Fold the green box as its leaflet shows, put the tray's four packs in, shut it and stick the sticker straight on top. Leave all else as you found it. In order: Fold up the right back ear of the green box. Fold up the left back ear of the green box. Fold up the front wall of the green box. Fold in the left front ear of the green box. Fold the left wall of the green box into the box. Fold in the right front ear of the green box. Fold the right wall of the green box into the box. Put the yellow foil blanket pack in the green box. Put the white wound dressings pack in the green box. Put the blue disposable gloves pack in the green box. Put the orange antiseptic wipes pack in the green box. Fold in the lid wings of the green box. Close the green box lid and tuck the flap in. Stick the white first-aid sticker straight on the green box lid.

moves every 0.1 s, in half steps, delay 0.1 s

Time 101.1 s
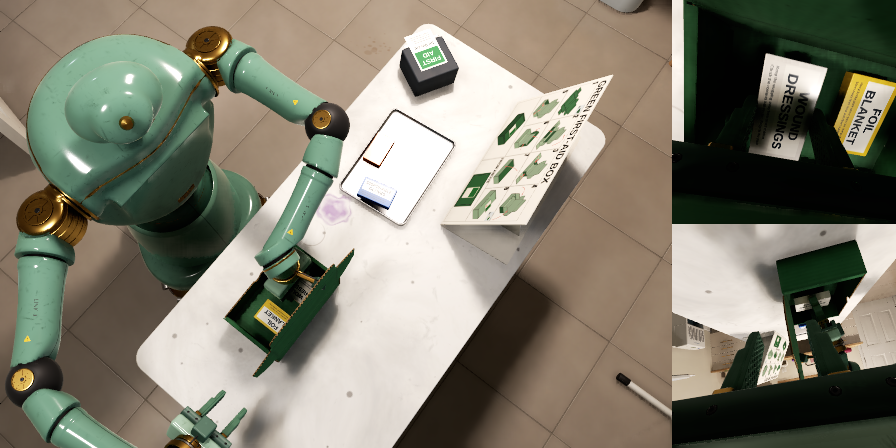C573 R446794246546565561420500560045e362761255 L475832310513599490439500421053e493758381

L499518502
hold
hold
L500496500
L500478500
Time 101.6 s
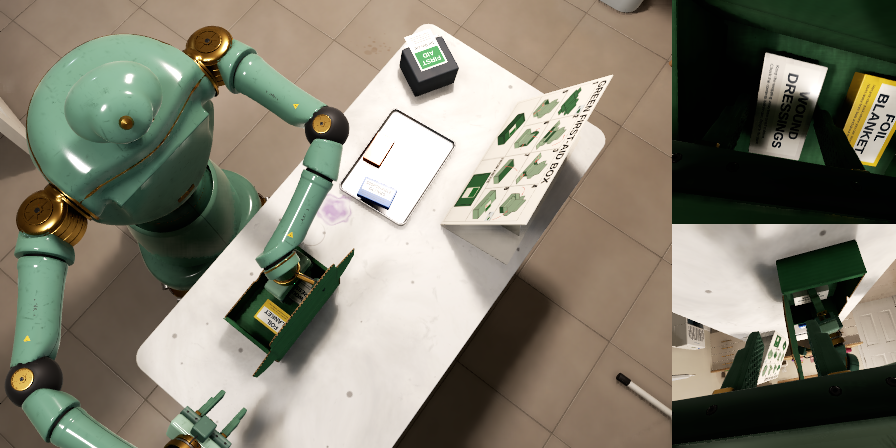C573 R446794246546565561420500560045e362761255 L475835310513599490439500421067e493761380

L500456500
L502430501
L504412508500500500505
L521414533500496500500
L541430564500492500500
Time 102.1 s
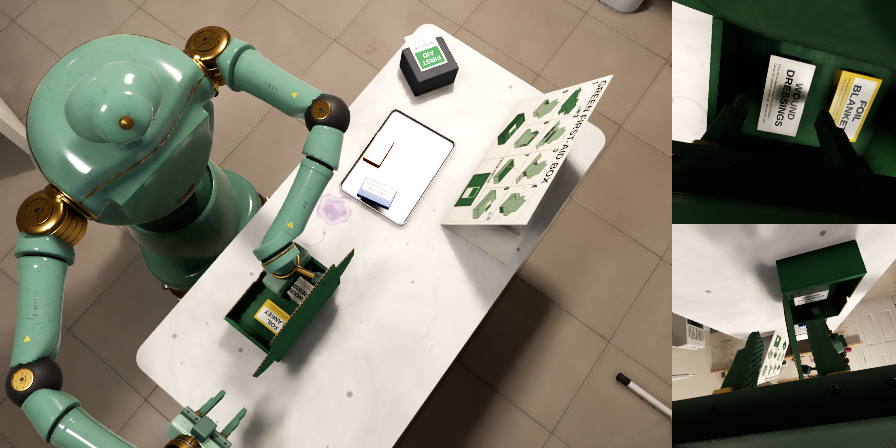C573 R446794246546565561420500560045e362761255 L476819311513599489439500421072e494753383

L557462590500492500500
L566486606502490501500
L568500609502488501500
L568502609502488501500
L568508609503490499500
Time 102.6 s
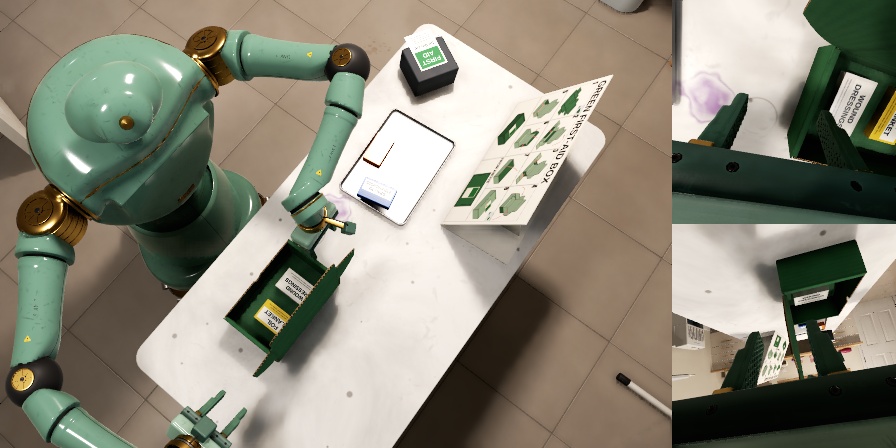C573 R446794246546565561420500560045e362761255 L492812336514598490447499416072e504746407

L568512609503490499500
L567516608502488501500
L569518608502488501500
L569518608503490499500
L564516602501490498500
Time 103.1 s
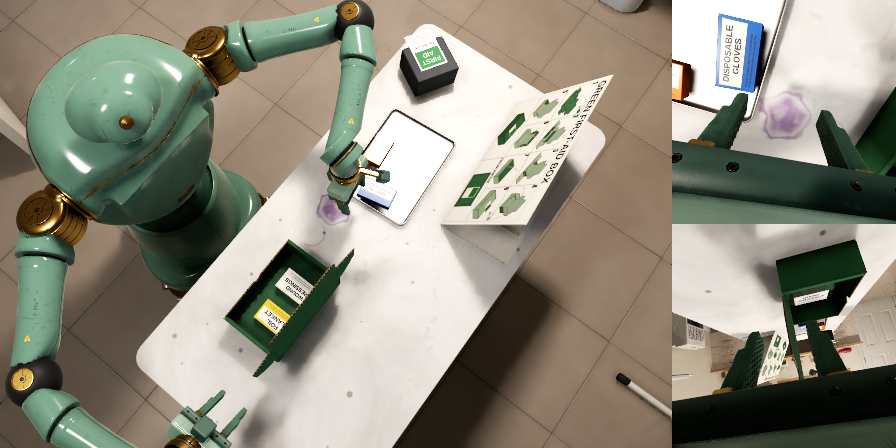C573 R446794246546565561420500560045e362761255 L511816365514599492455499411072e507751438

L540512566
L512506525
hold
L500500500
L504504501
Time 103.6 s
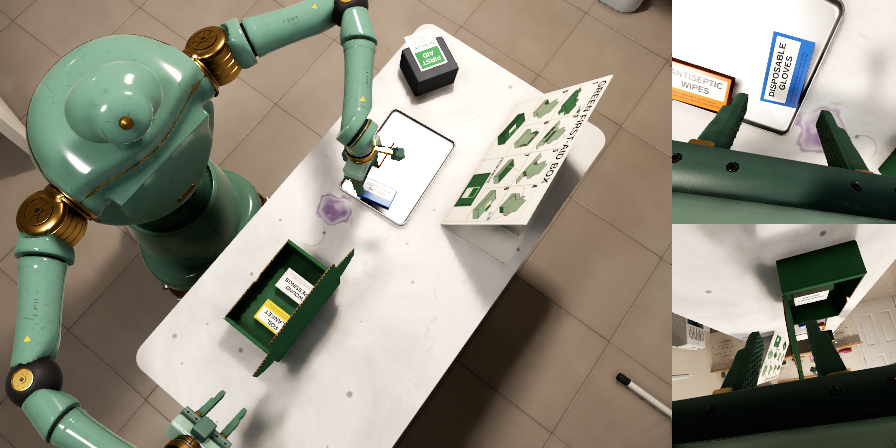C573 R446794246546565561420500560045e362761255 L518818376515599492458500409072e504755452

L520534492
L535566485
L531570487
L517556492
L507536497
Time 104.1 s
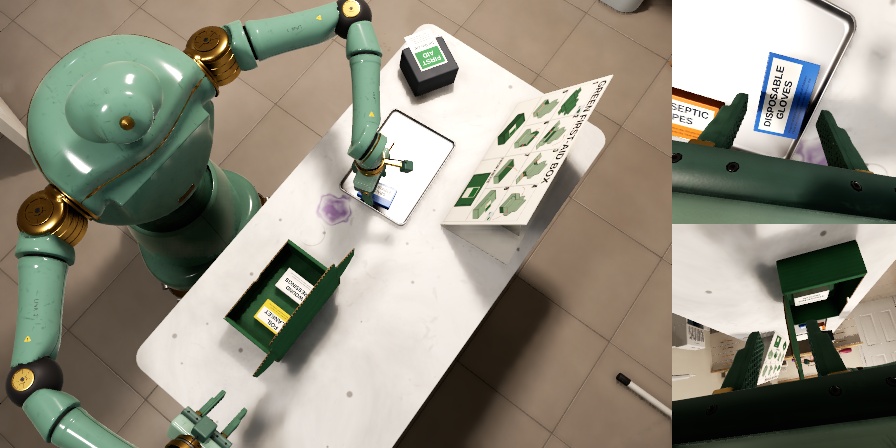C573 R446794246545565561420500560045e362761255 L524830373515599493458500409072e506760448

L501526498500500500460
L500514500500500500460
L500504500500500500460
L500504500500500500490
L500500500498500499490
L500482500498500499490
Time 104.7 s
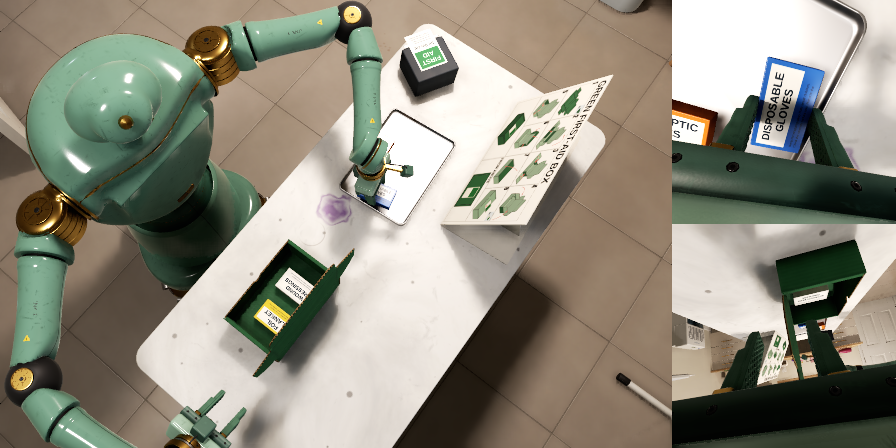C573 R446794246546565561420500560045e362761255 L524835373515599493459500409052e507762446

L498460496
L484438482500502500500
R497498501 L468430461
L449440433502506501500
L432458412502508501500
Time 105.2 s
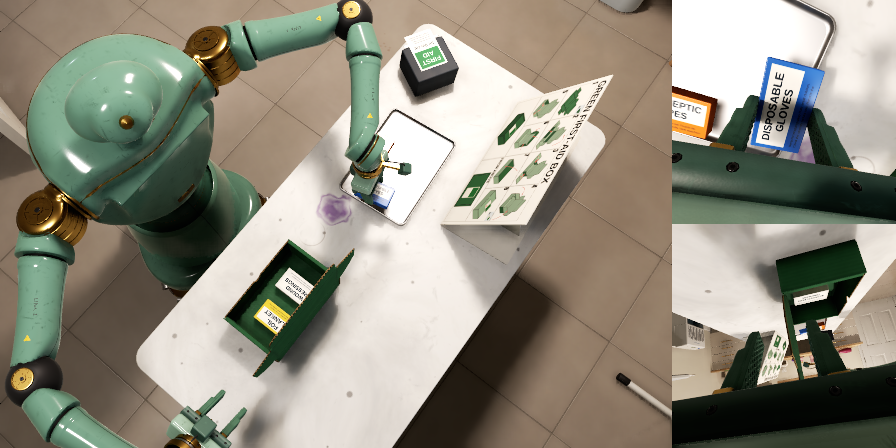C573 R446794246546565561420500560045e362761255 L521824369515599492458500409052e507757444

L424468402500508500500e503462400
L421470403500508500500
L423470404500508500500
L422472401497508501500
L422480401497508501500
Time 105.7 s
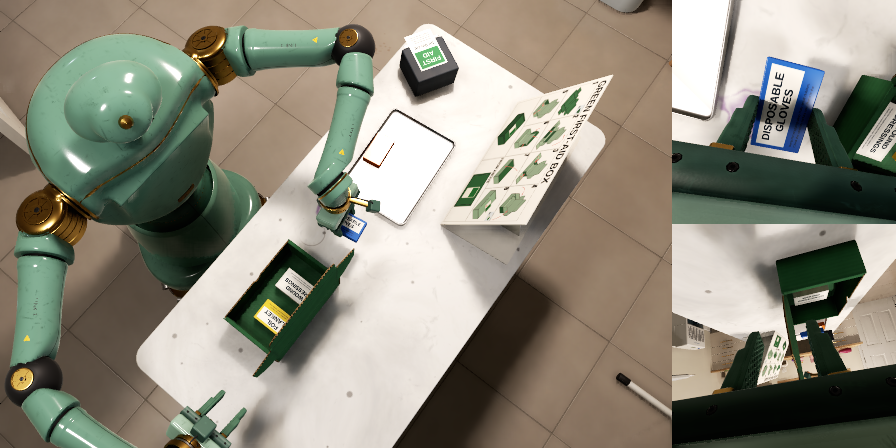C573 R446794246546565561420500560045e362760255 L501814343515599493451501413052e506748418

L422488401497508501500
L419494399498510499500
L421500400498510499500
L420502397497508501500
L422500398497508501500
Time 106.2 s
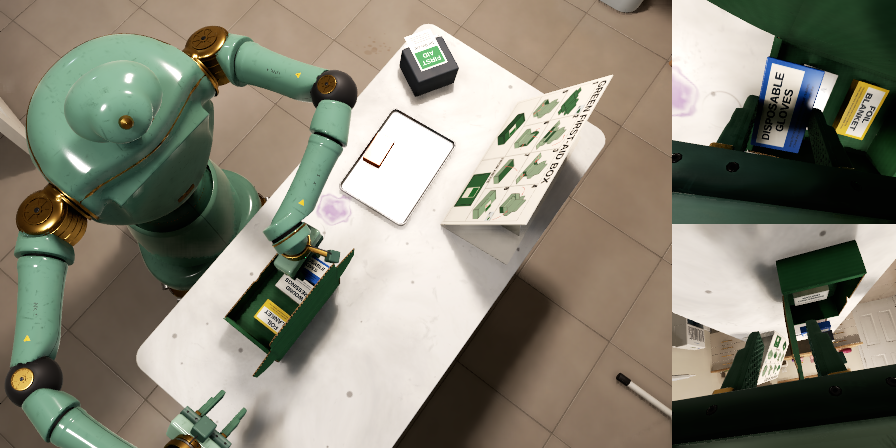C573 R446794246546565561420500560045e362760255 L480812316514599492444501417052e495745388

L420500397497510501500
L426502406498508499500
L453500441
L483500479497502501500
hold
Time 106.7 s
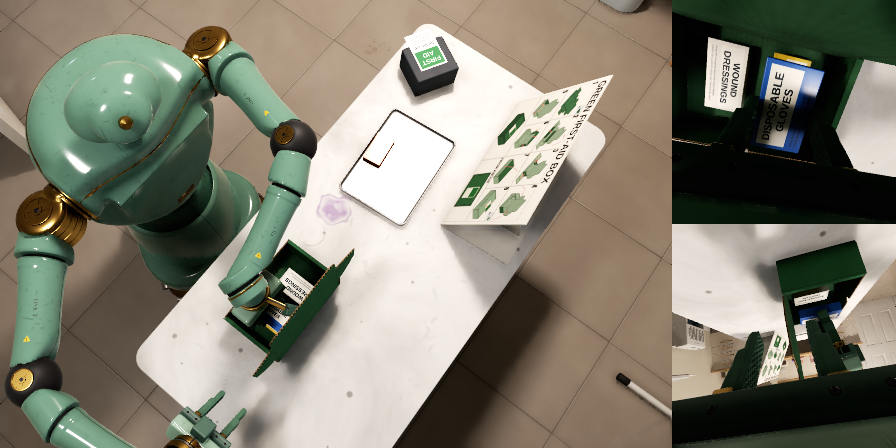C573 R445794246546565561420500560045e362760255 L461812293513599491439501420052e477750366

hold
L502498501
hold
L502498501
L502498501
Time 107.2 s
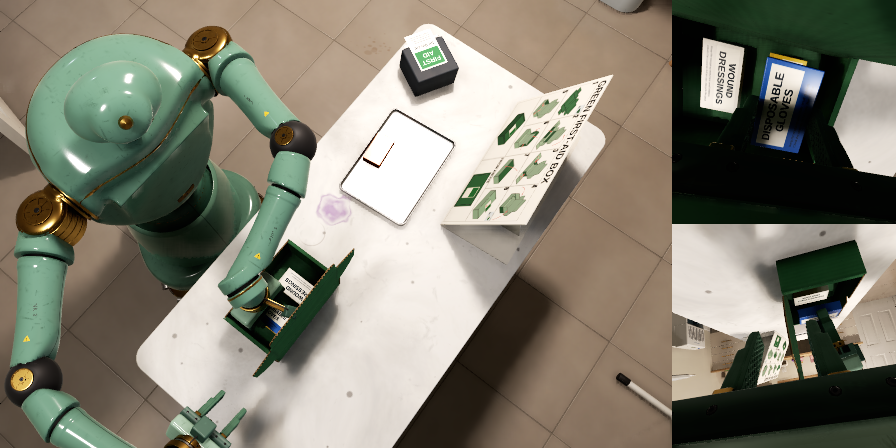C573 R446794246546565561420500560045e362760255 L461812292513599490439500421052e477750366

hold
hold
L499534502
L499568502
L499574502
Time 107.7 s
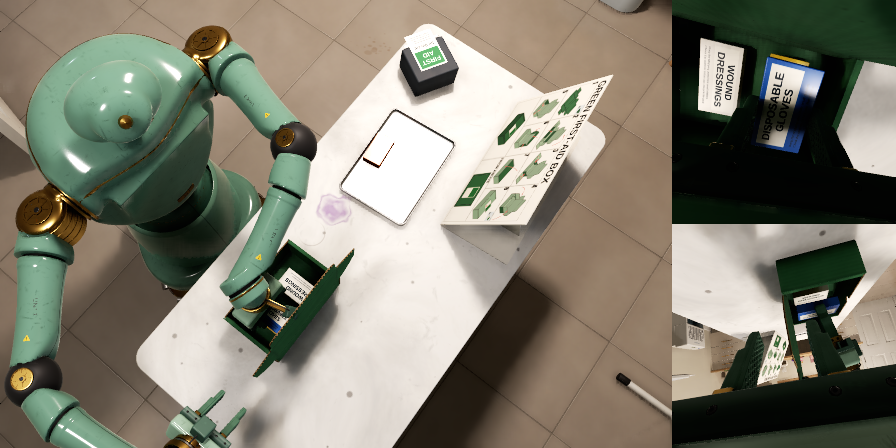C573 R446794246546565561420500560045e362760255 L461817292513599490439500421052e477751366

L499556502498500499500
L499538502
L499526502498500499514
L499514502500500500500
hold
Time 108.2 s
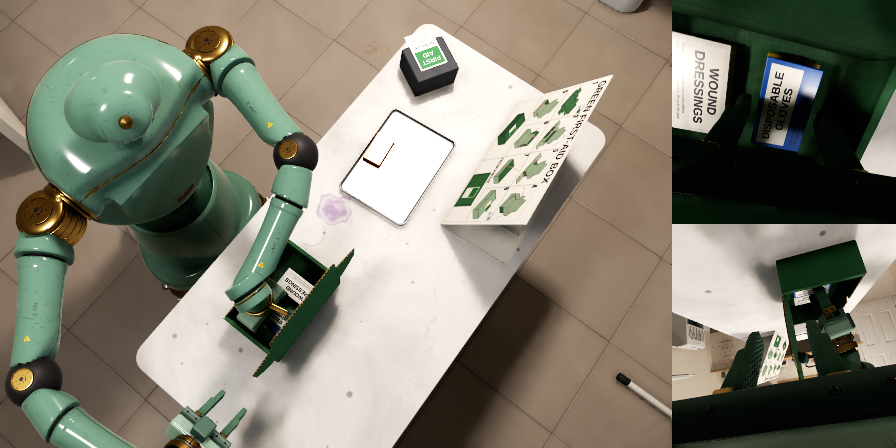C573 R446794246546565561420500560045e362760255 L461830292513599490439500421066e477760365

hold
L500496500
L500476500
L501452503500500500505
L509424516500504500500
L519414532500510500500
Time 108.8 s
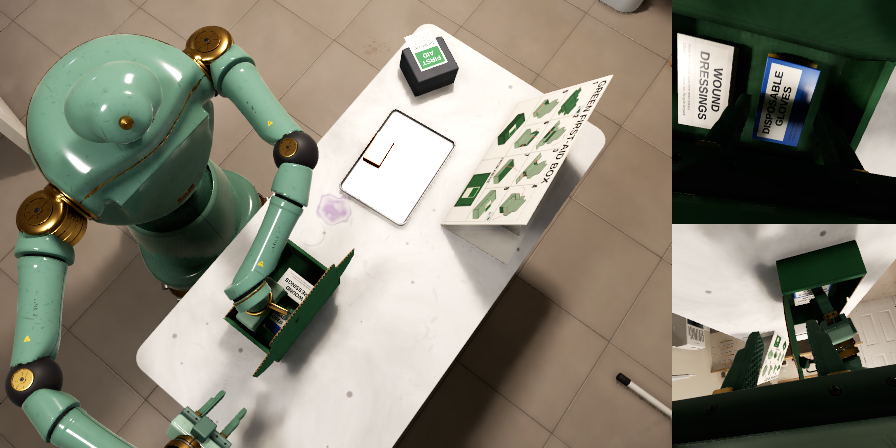C573 R446794246546565561420500560045e362760255 L461825292513599490439500421071e478757365

L540438566500524500500
L558474600500536500500
L569492619502542501500
L569498619502542501500
L567500618502542501500
